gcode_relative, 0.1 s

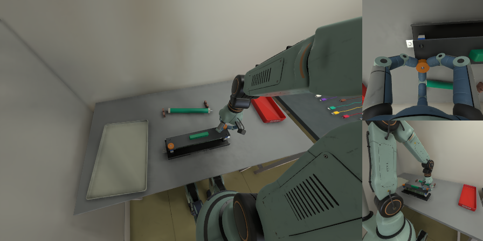R 296 -83 80, 0 0 -100, 55 84 0, 19, tips 0 -18 131, 16 8 131, -15 8 131. Base. Head -14 56. Camera 52 193 591, 54 -14 -83, -24 -97 0

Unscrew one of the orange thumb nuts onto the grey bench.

G91 G1 X-0.7 Y0.4 Z1.0 A-0.1 B-0.4 C10.9 S4.8
